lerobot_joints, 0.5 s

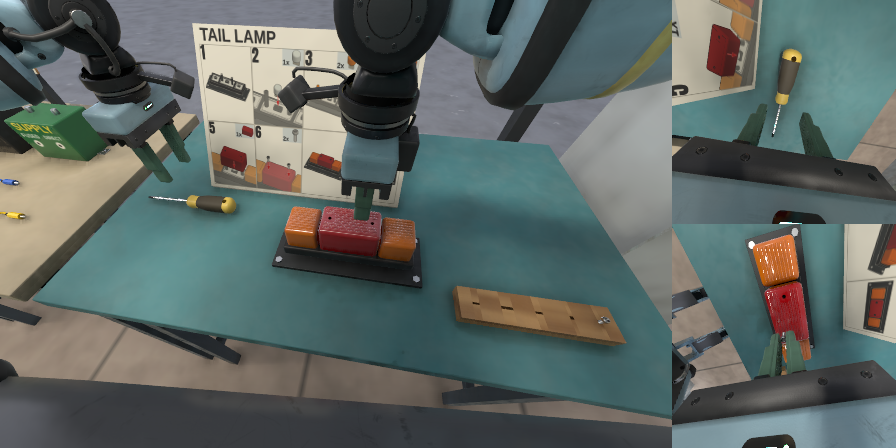R joints 147 17 -96 103 113 -87 -1, 434 -17 142, 0 0 -100, 100 -9 0, 8. L joints 141 52 -100 94 -78 94 -56, 541 317 111, 0 0 -100, -99 12 0, 46. Torso joints 330. Base. Head 4 52. Camera 213 5 384, 62 4 -79, 6 -100 0
{"right_j1.pos": 146.7, "right_j2.pos": 17.1, "right_j3.pos": -95.5, "right_j4.pos": 103.0, "right_j5.pos": 113.3, "right_j6.pos": -86.6, "right_j7.pos": -0.6, "right_grip.pos": 7, "left_j1.pos": 140.9, "left_j2.pos": 52.4, "left_j3.pos": -99.8, "left_j4.pos": 94.3, "left_j5.pos": -78.0, "left_j6.pos": 94.2, "left_j7.pos": -55.6, "left_grip.pos": 42, "t1.pos": 330.5, "forward.pos": 0.0, "left.pos": 0.0, "turn_left.pos": 0.0, "pan.pos": 3.6, "tilt.pos": 52.0}

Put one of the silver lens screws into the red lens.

{"right_j1.pos": 144.7, "right_j2.pos": 8.9, "right_j3.pos": -95.8, "right_j4.pos": 94.6, "right_j5.pos": 111.9, "right_j6.pos": -85.9, "right_j7.pos": -0.9, "right_grip.pos": 5, "left_j1.pos": 136.6, "left_j2.pos": 53.8, "left_j3.pos": -101.4, "left_j4.pos": 95.2, "left_j5.pos": -81.5, "left_j6.pos": 89.6, "left_j7.pos": -56.5, "left_grip.pos": 42, "t1.pos": 331.3, "forward.pos": 0.0, "left.pos": 0.0, "turn_left.pos": 0.0, "pan.pos": 3.6, "tilt.pos": 52.0}
